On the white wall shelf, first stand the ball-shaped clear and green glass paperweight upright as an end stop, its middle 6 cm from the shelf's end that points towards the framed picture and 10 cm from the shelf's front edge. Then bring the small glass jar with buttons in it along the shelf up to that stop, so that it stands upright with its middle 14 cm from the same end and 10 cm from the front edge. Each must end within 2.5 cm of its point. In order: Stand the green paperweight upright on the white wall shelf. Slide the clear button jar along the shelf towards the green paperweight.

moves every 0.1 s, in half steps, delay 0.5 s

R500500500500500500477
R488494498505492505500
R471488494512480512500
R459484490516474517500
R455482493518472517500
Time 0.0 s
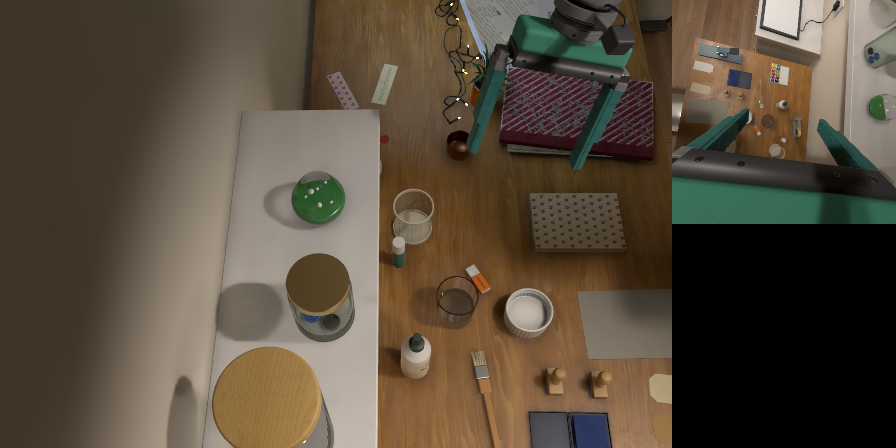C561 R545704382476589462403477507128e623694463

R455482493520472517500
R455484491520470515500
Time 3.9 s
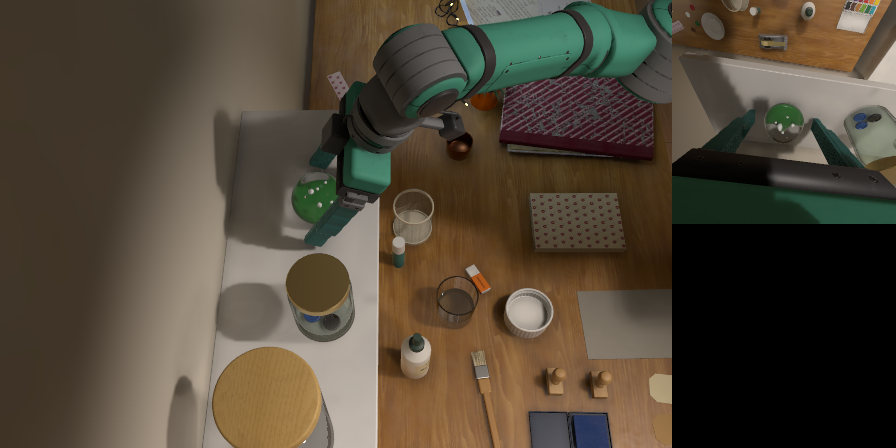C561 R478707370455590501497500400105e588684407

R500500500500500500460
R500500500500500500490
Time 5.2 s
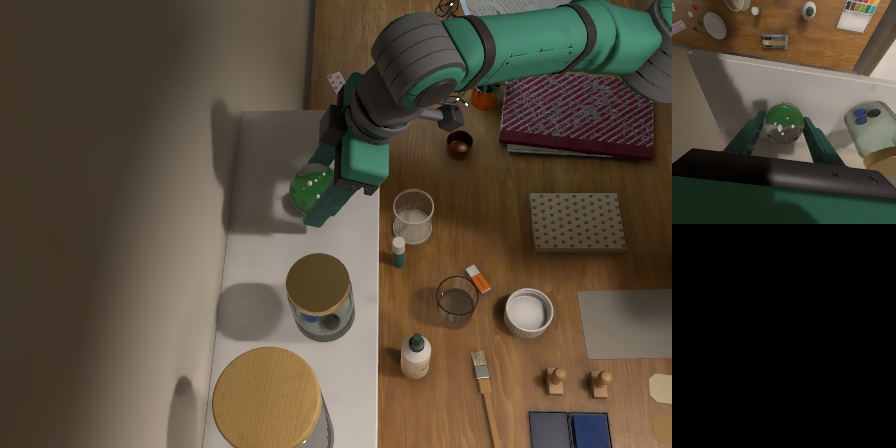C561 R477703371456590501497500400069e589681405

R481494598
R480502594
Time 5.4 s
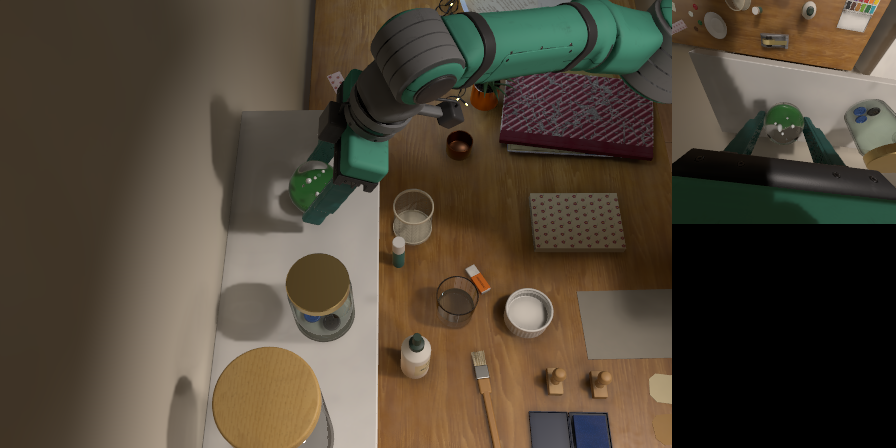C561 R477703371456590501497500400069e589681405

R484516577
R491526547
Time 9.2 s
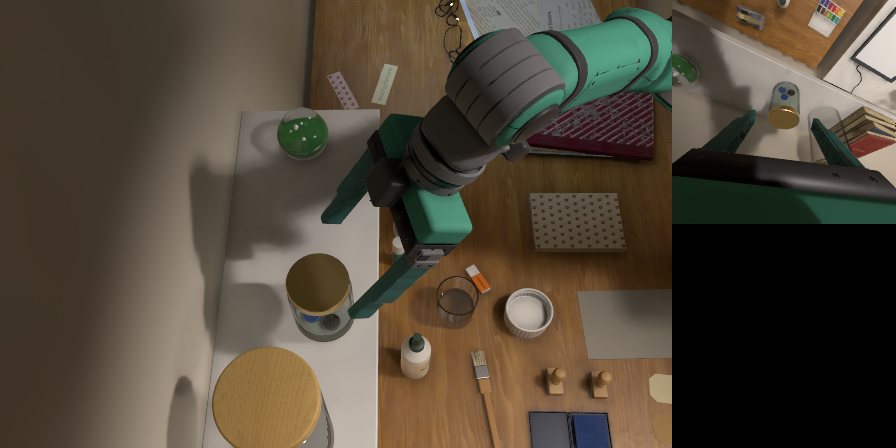C561 R488680334450586487526500403104e591671391

R477540494
R490520499
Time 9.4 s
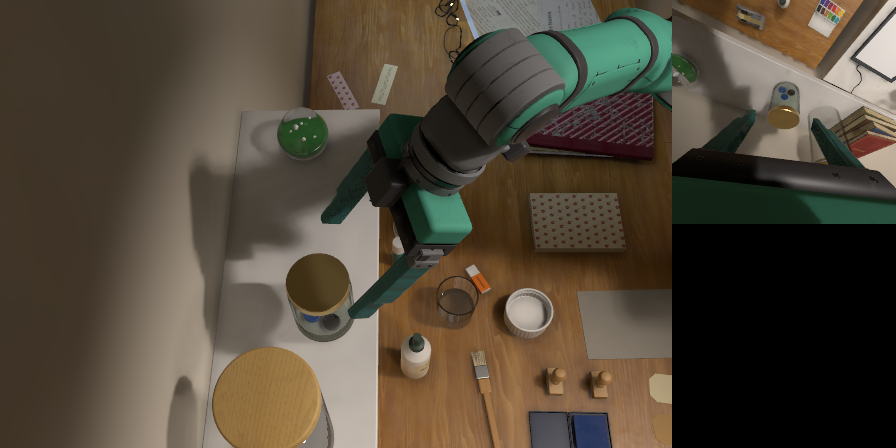C561 R488680334450586487526500403104e591671391

R496506499
hold
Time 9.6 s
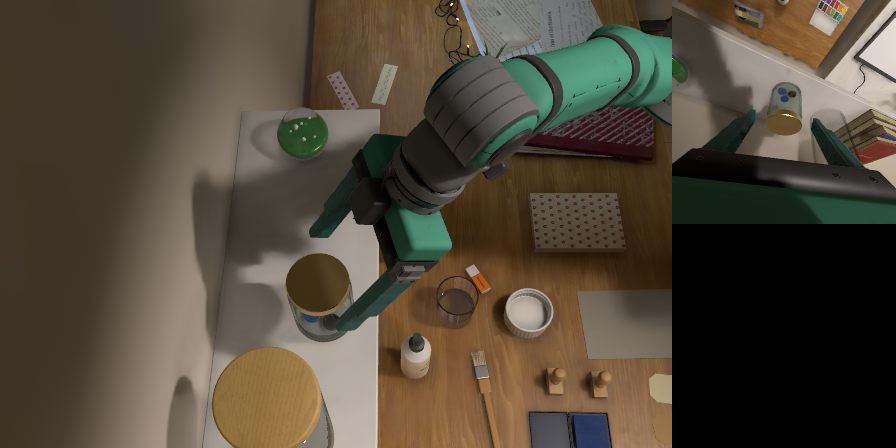C561 R483688333450586487526500403104e589674390

hold
hold
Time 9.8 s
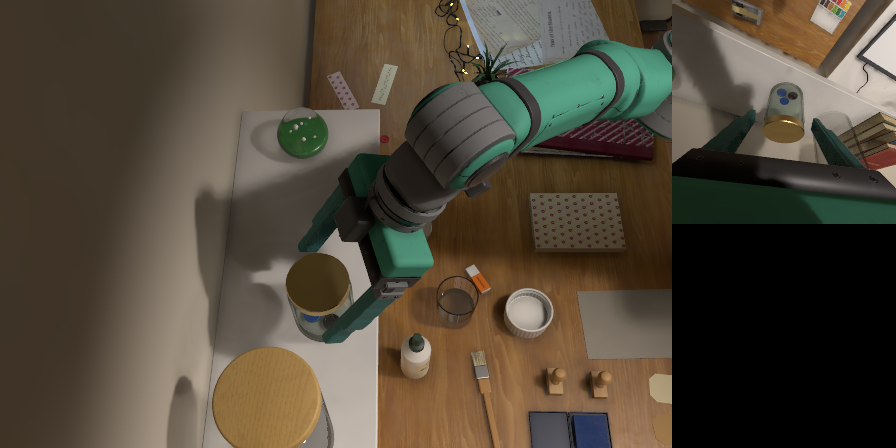C561 R480694332450586487526500403104e587678388

R500498500500500500460
R500498500500500500460
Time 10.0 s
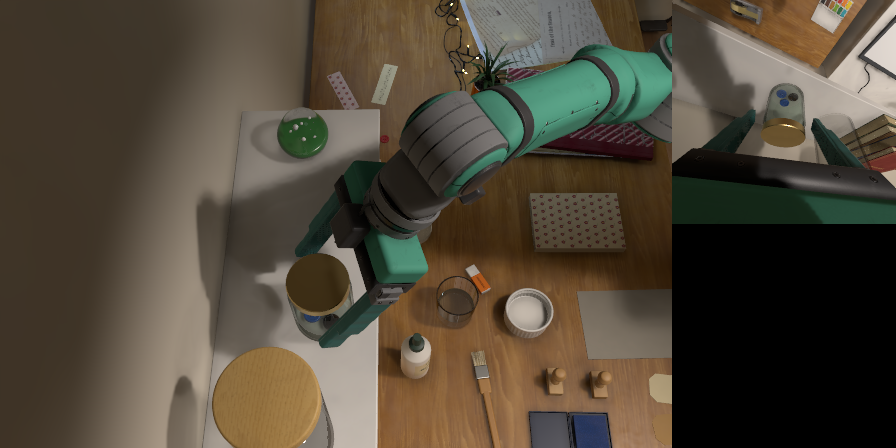C561 R479696332450586487526500403104e587679388

R500500500500500500460
R500500500500500500460
R500500500500500500490
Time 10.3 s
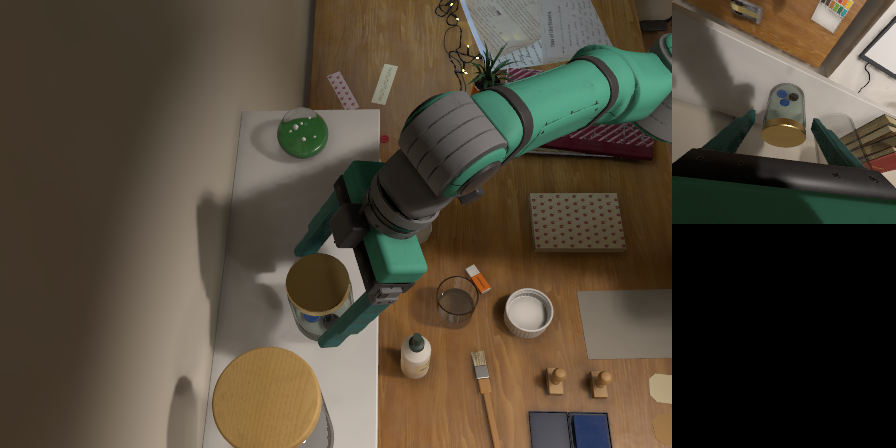C561 R479696332450586487526500403104e587679388

R500500500500500500490
R500496500500500500490
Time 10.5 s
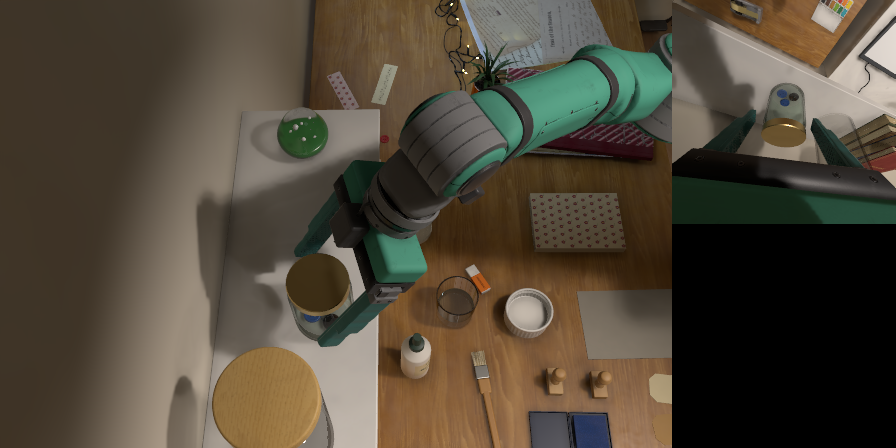C561 R479695332450586487526500403087e587679388

R500490500
R500482502
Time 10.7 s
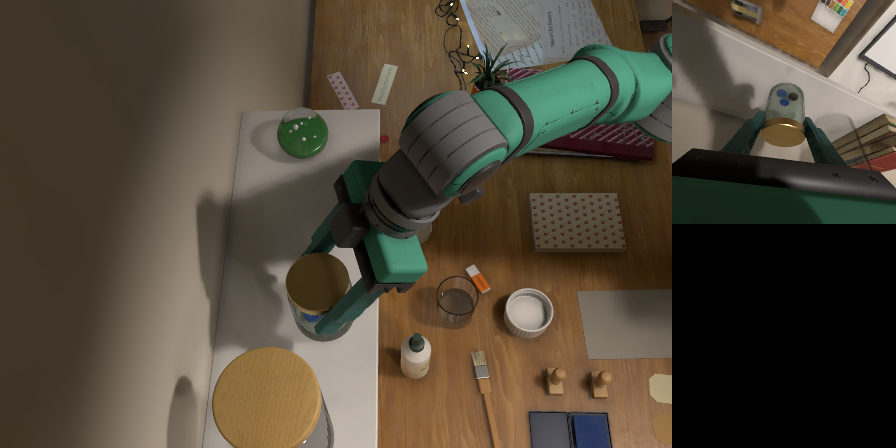C561 R479695332450586487526500403073e587679388

R499476506
R499478508
hold
R500496502
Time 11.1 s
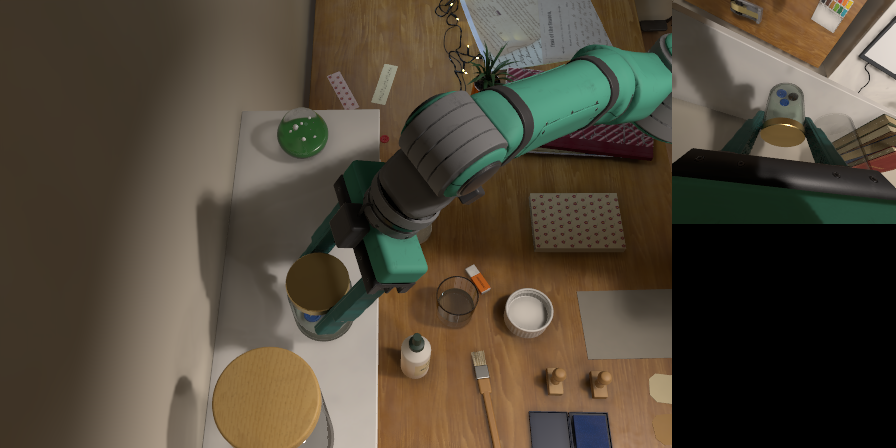C561 R479695332450586487526500403073e587679388

hold
hold
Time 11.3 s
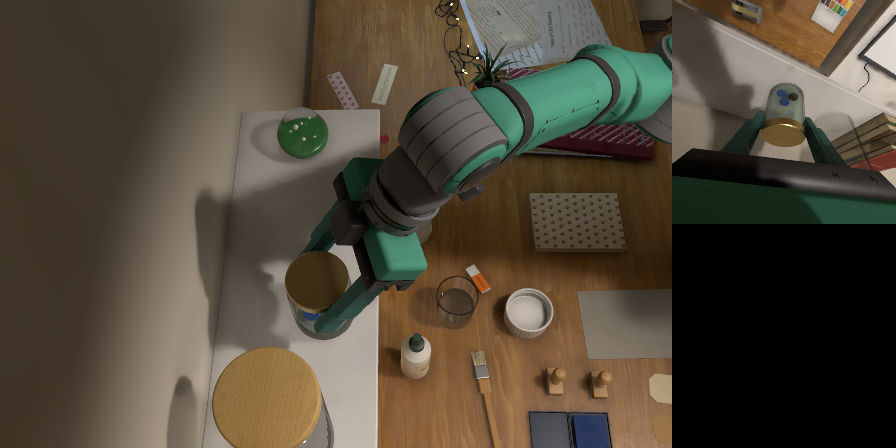C561 R479694332450586486526500403073e587678387

R495496532
R488494565
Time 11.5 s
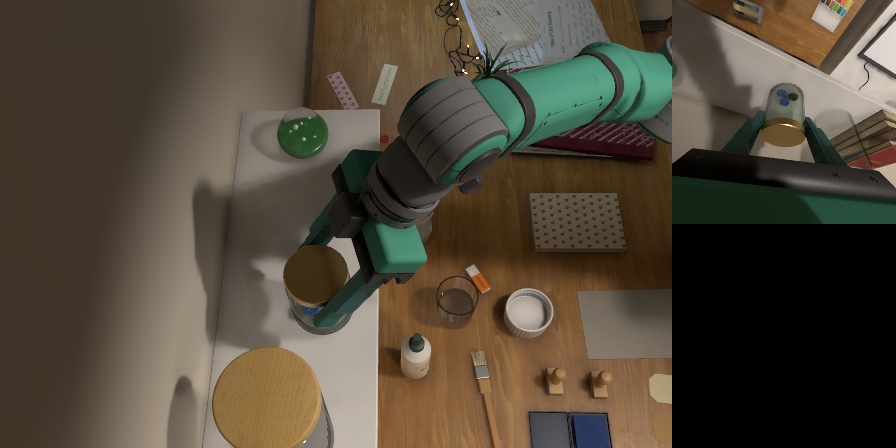C561 R479691333450586486526500403073e587677386

R485494589
R484496591e506498539
R481496596e509496538
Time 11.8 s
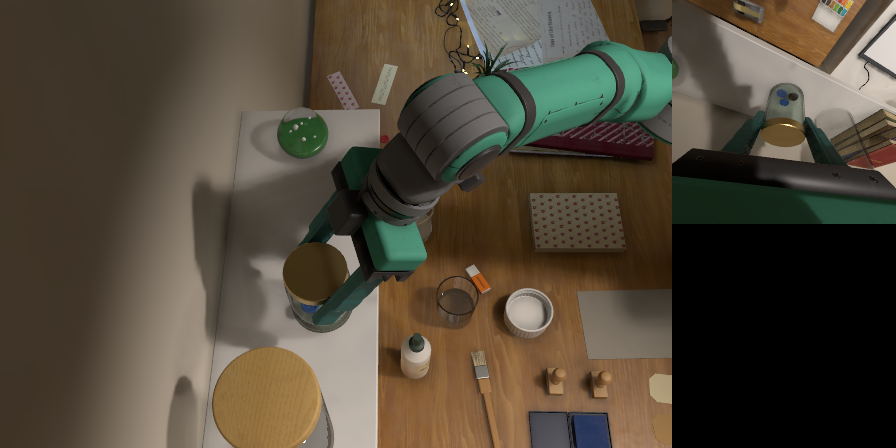C561 R479691333450586487526500403073e588677386

R481498596e507498533
R482504592
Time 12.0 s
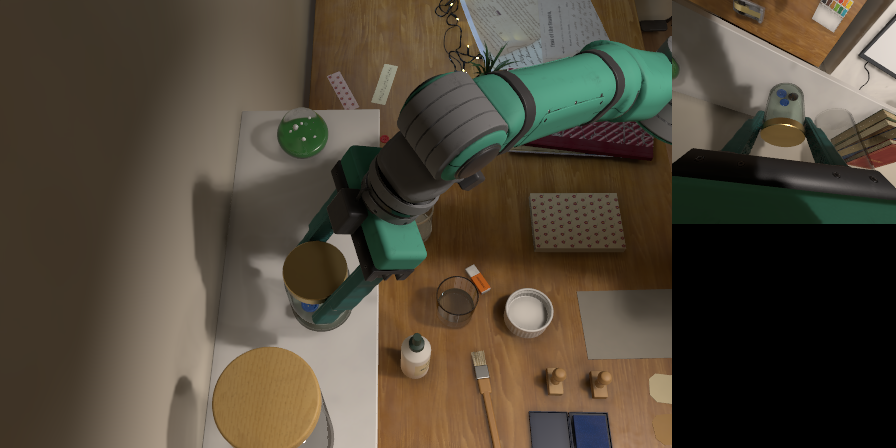C561 R479691335450586487526500403073e588677387

R485510587
R489518563
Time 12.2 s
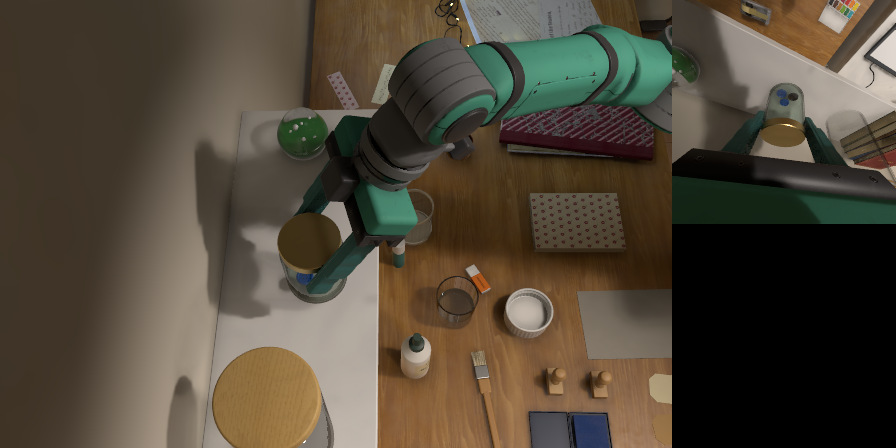C561 R477690344450586486526500403073e588677391

R494524542
R495520518
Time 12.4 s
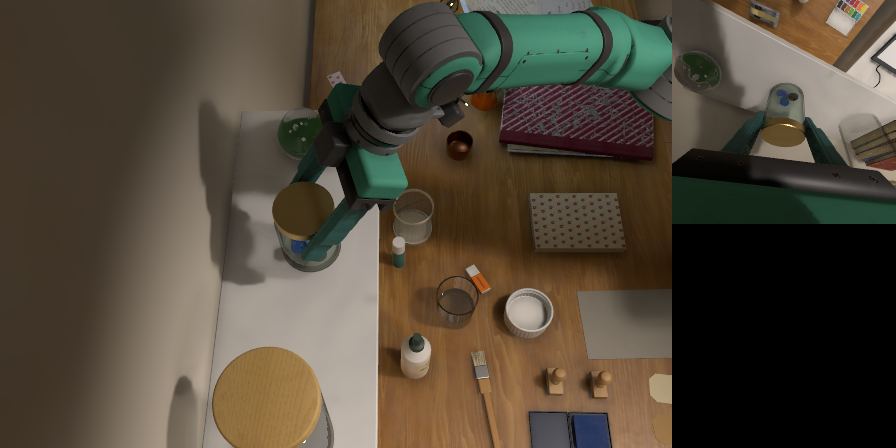C561 R475690354450586486526500403073e589677395

R499512508
hold
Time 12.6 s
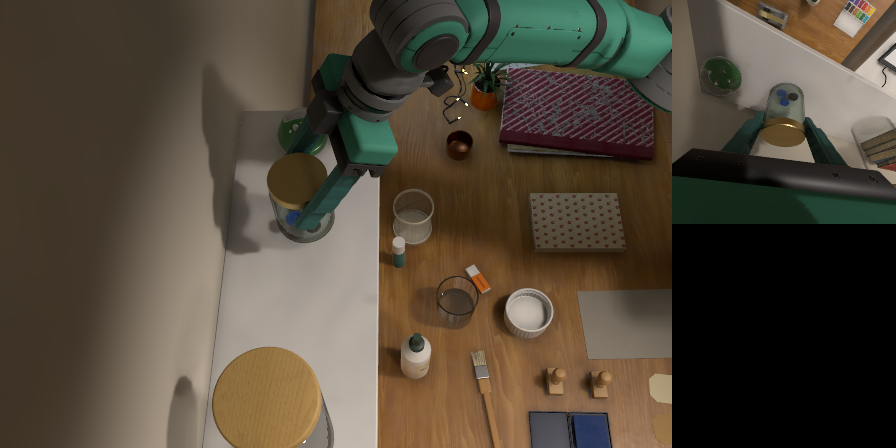C561 R473690365450586486526500404073e589677398

hold
hold
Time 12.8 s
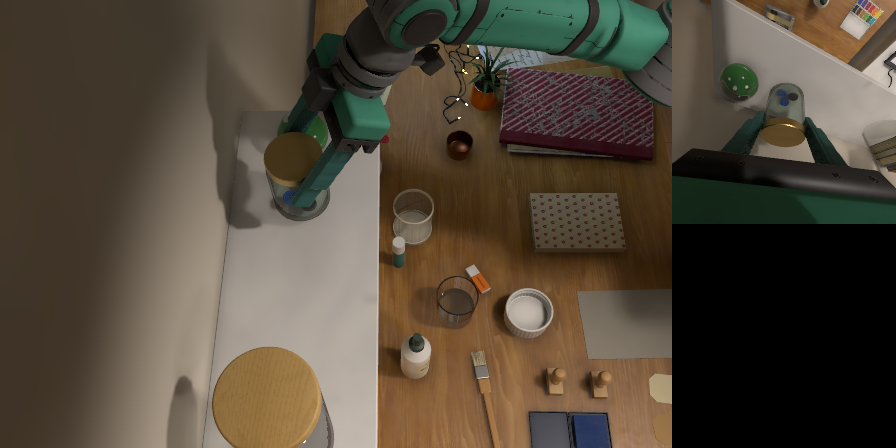C561 R471692372450586486526500403073e589678401

R500502500500500500512
hold
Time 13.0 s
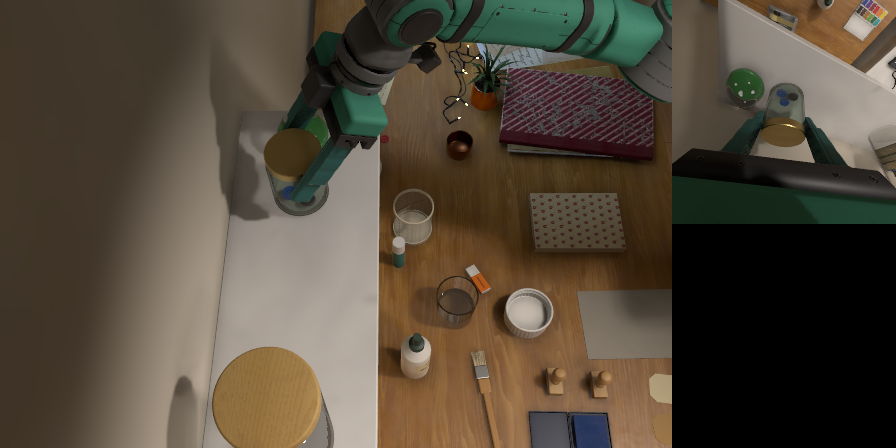C561 R471695375450586487526500403073e589680404

hold
hold
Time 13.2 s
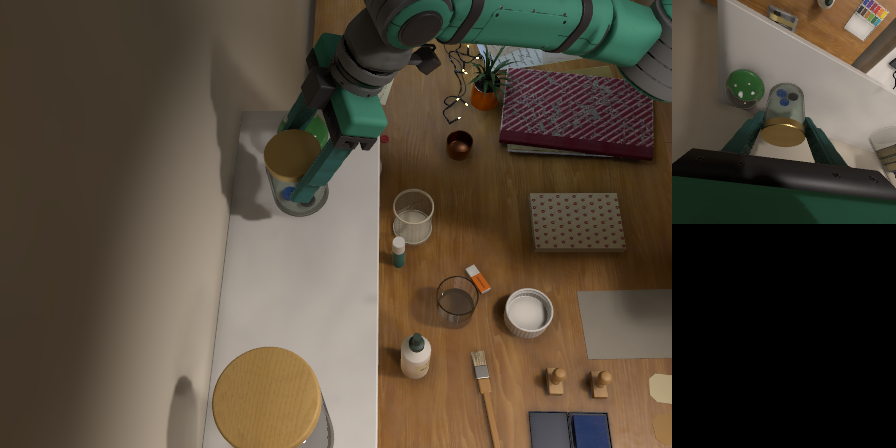C561 R471695374450586487526500403073e589680405

R502496500
R512480502
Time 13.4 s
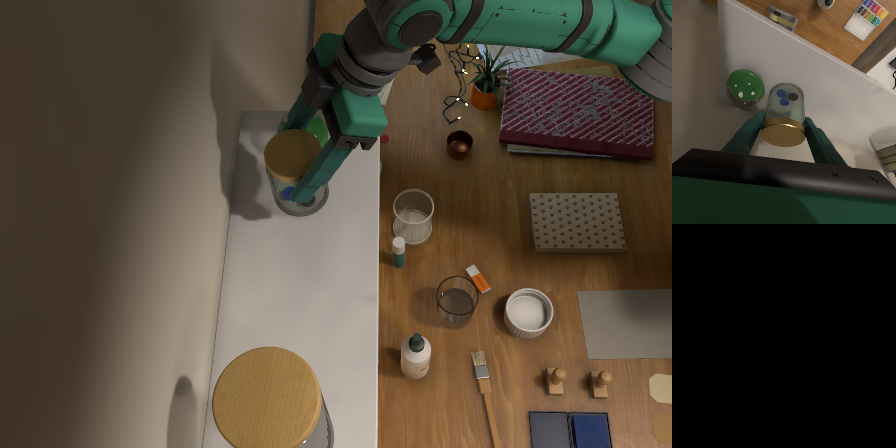C561 R471695374450586487526500403073e589680405

R525458506
R539442512
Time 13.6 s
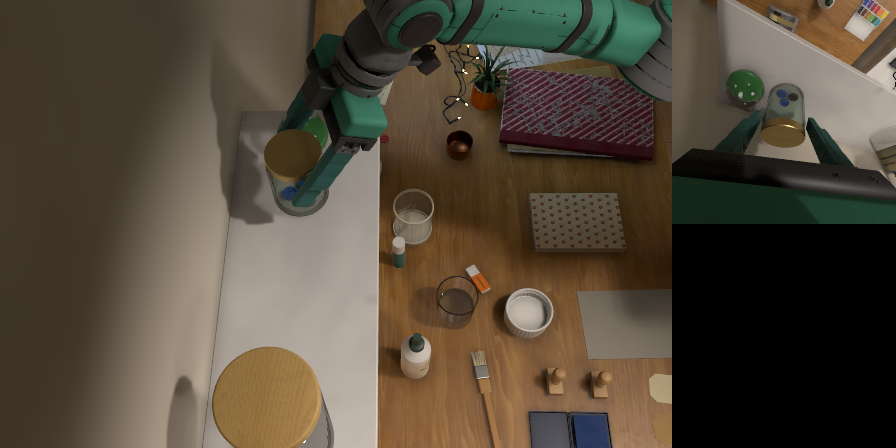C561 R471696374450586487526500403085e589681405

R551438514e527464532
R564442516e537468552
R574454519e539478564
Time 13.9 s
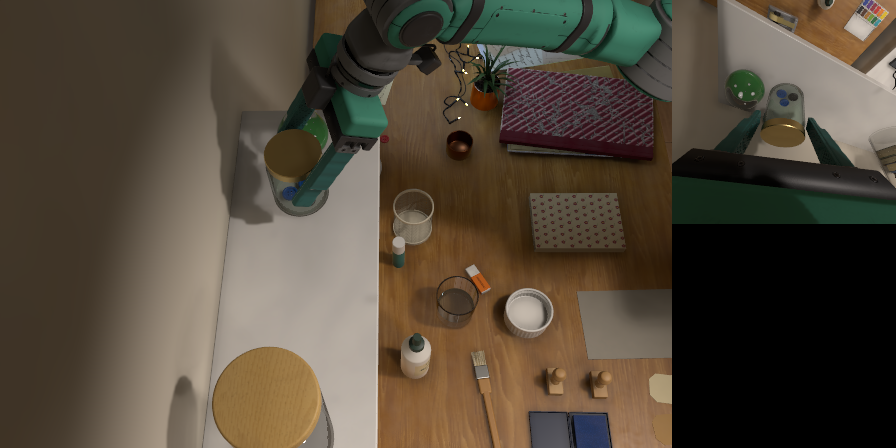C561 R471695374450586487526500403085e589681405

R578468520e540488573
R576480518e540494571
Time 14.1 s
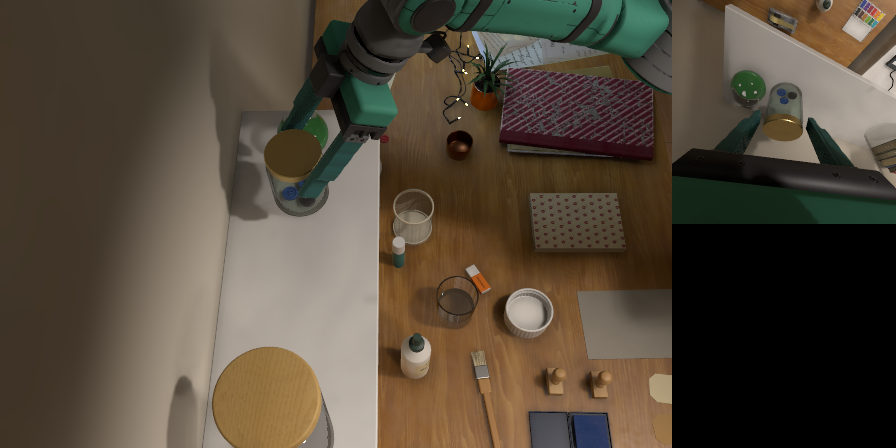C561 R475690375450586487526500403085e590679406

R566488516e535498560
R549496511
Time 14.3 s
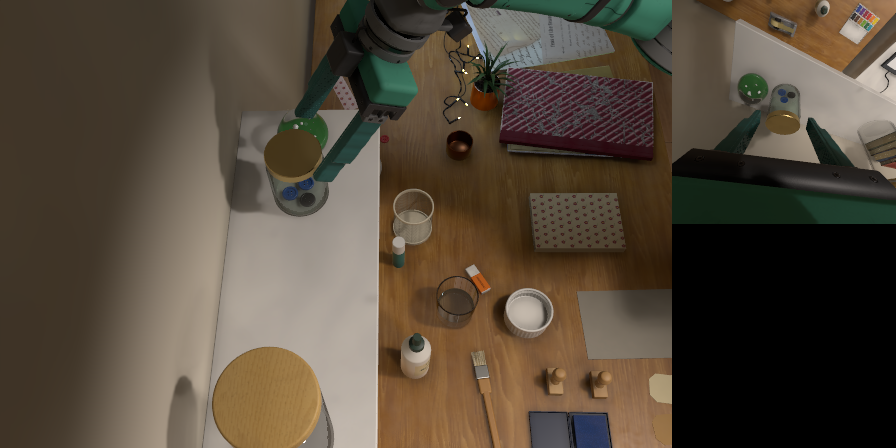C561 R480683377450585487526500403085e593675410

R527500506
hold
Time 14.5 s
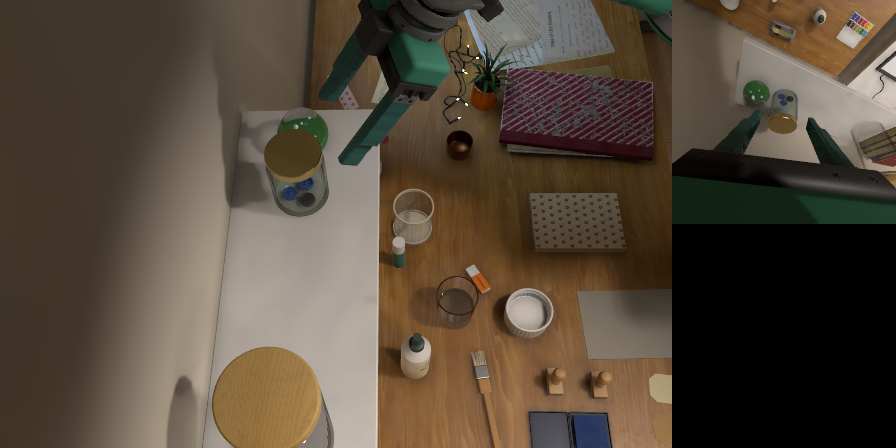C561 R488679379449585487526501403085e597673417

hold
hold
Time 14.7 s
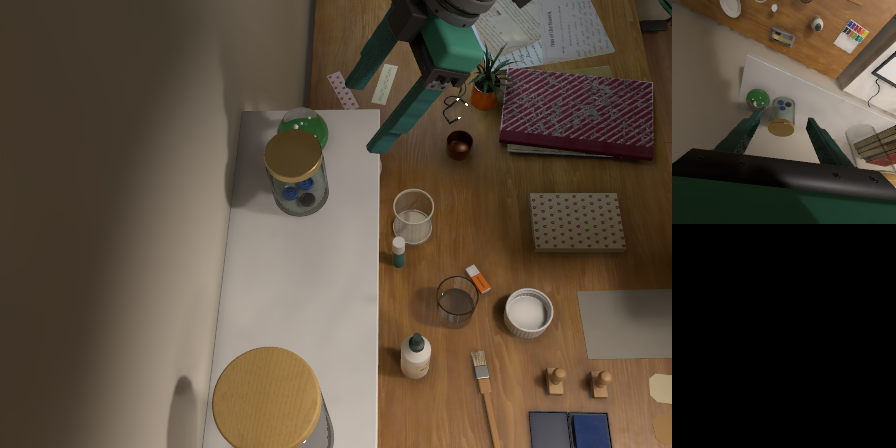C561 R496677381449585487526501403085e602672425

hold
hold
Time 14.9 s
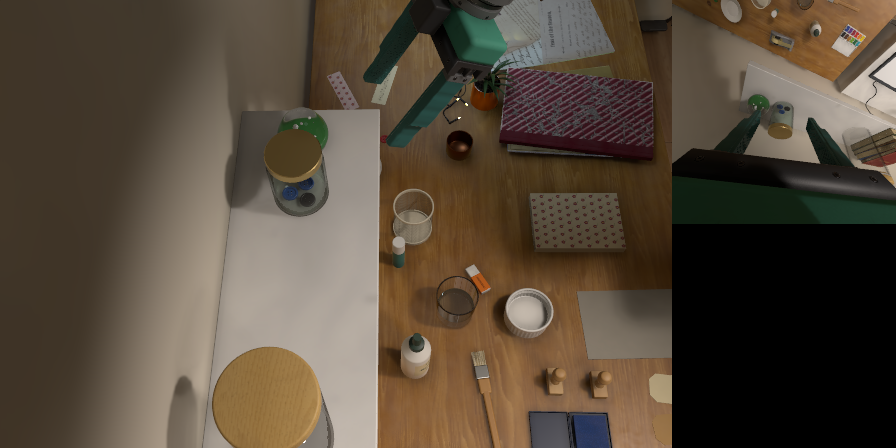C561 R501676382449585487526501403085e605672430

hold
hold
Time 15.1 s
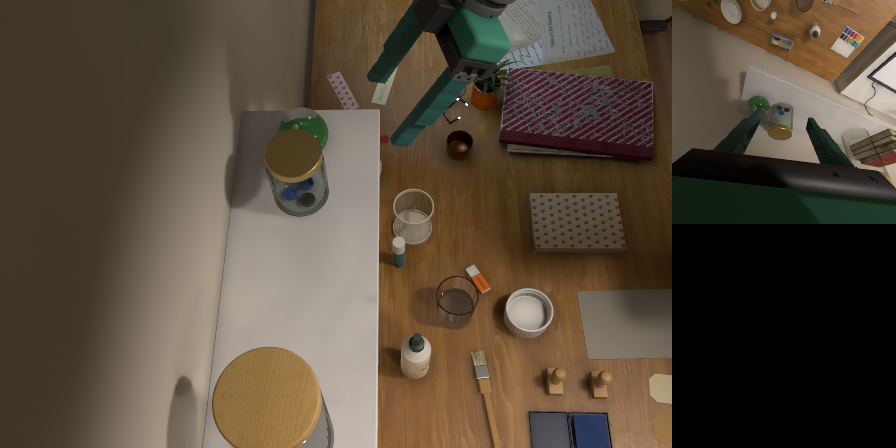C561 R501676382450585487526500403085e605672431

hold
hold
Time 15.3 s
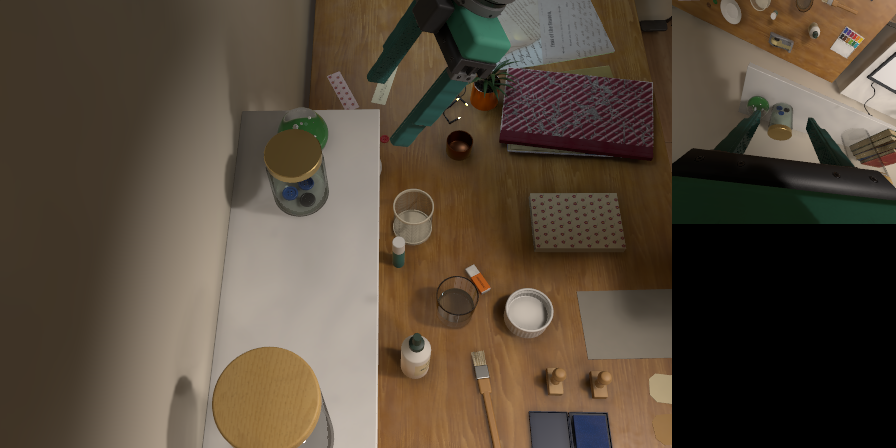C561 R501676383450586487526500403085e605672431

hold
hold
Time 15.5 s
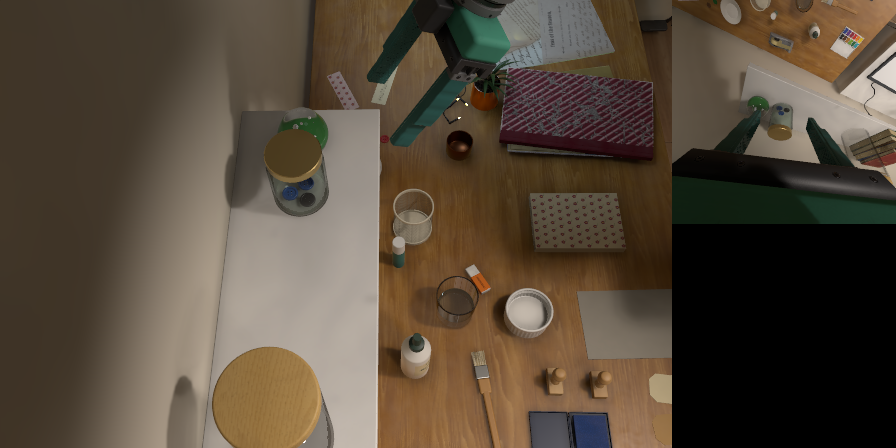C561 R501676382450586487526500403085e605672431

hold
hold
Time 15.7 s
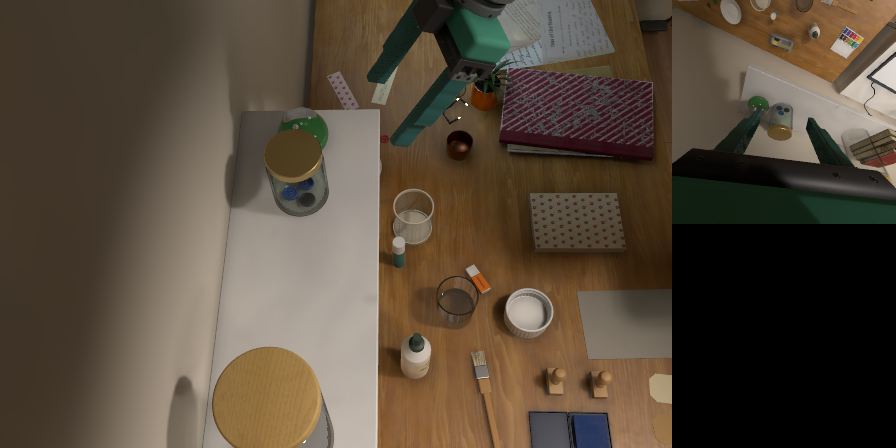C561 R501676382450586487526500403085e605672431

hold
hold
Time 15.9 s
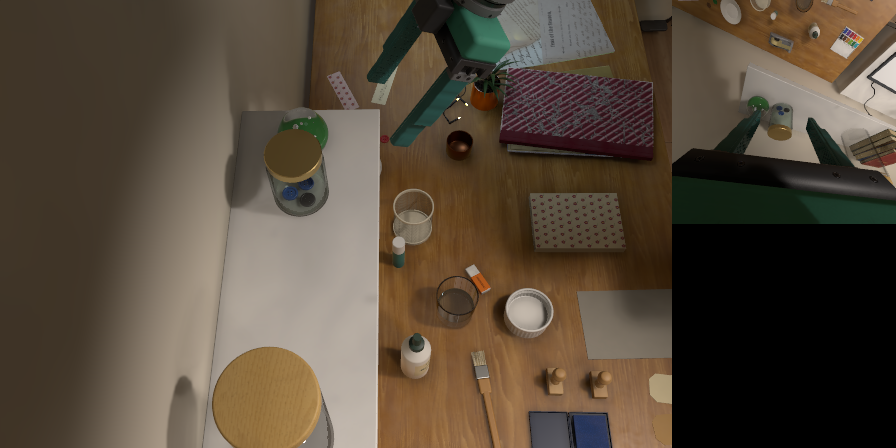C561 R501676382450586487526500403085e605672431

done
